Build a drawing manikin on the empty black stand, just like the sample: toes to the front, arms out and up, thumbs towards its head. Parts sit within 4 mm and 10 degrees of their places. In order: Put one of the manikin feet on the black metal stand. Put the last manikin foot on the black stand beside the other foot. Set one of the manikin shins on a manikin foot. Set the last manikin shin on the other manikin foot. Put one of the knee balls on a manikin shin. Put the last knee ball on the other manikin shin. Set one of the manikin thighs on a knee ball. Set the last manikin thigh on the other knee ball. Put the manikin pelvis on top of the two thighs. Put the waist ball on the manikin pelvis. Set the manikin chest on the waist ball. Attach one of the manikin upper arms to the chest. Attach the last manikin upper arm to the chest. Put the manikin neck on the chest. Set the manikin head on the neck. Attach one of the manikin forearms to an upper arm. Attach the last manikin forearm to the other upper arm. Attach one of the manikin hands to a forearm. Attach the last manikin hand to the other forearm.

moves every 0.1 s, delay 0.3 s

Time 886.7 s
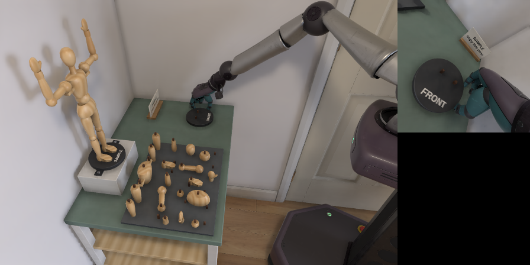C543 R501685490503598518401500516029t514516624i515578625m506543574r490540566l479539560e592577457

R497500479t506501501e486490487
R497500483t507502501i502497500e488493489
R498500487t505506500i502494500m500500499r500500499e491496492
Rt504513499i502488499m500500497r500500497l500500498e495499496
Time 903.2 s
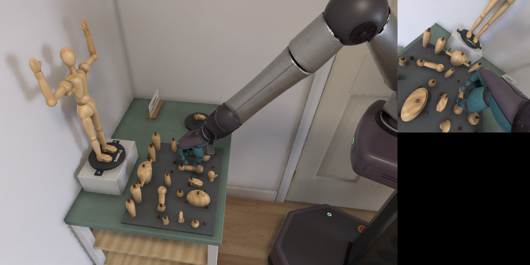C543 R491667392500600500405500530008t515531625i516563626m506544574r490540566l479539559e567544368

hold
R502499500
hold
R502500500
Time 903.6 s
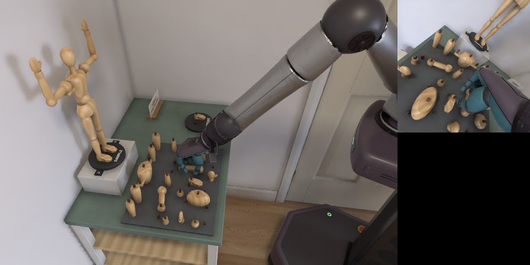C543 R490670388501600500403501526008t515531625i516563626m506544574r490540566l479539559e566547365

R501505500
R501511500
R501515500
R501516500
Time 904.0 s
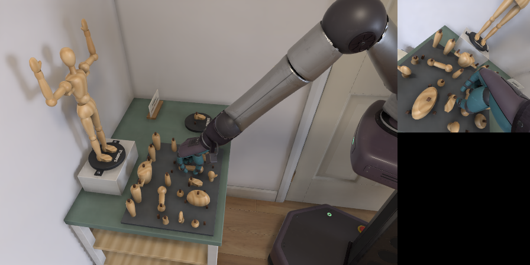C543 R491671388501600500403501526008t515531625i516563626m506544574r490540566l479539559e566547365

R502514500500500501500
R501510500
hold
hold
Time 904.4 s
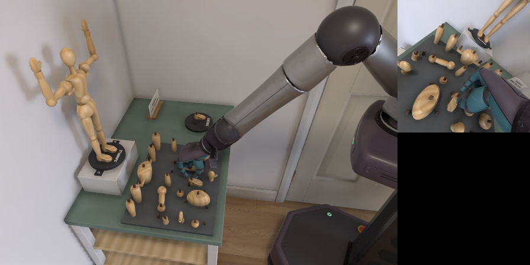C543 R491676388501600500403501526008t515531625i516563626m506544574r490540566l479539559e564551362

hold
Rt500506500i500494500
hold
Rt500506500i500494500
Rt500505500i501494500
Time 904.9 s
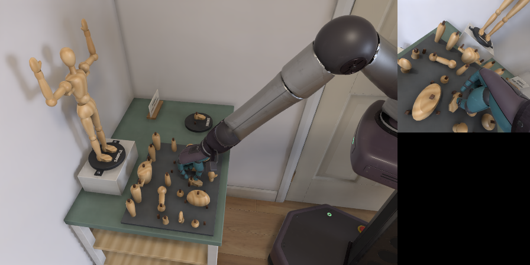C543 R491678388500600500403500526008t515531625i516563626m506544574r490540566l479539559e563554360

Rt500505500i501494500
Rt501502499i501496499
Rt501506498i501493497m501500498r500500498l500500498
Rt501507497i501494497m501500497r500500497
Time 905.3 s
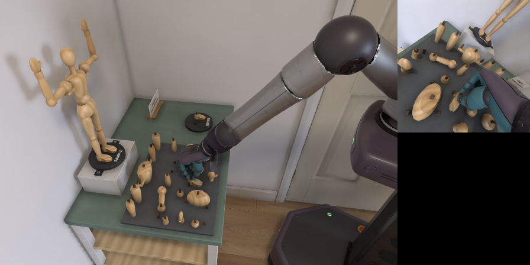C543 R491678388500600500403500526000t515537625i516556626m506544574r490540566l479539559e563554360

Ri501497498m500500497r500500497l501500497
Ri500498498m500500497r500500497
R501498500m500500497r500500497l501501498
R501495500
